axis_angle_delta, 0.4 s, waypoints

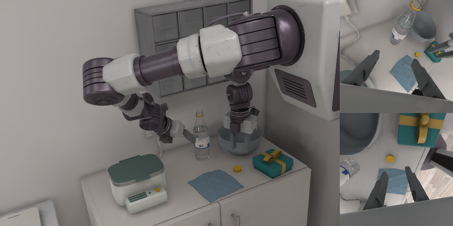R 441 1 906, 0 0 -100, -88 -47 0, 43. L 530 193 966, 36 -59 -73, -75 -64 15, 84. Camera -528 642 1607, 85 -33 -42, -40 -91 -10

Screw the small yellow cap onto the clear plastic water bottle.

right position: 0.0 -0.2 -0.2
left position: 1.3 -5.3 -5.4; rotation: -0.44 -0.85 0.28 26.4
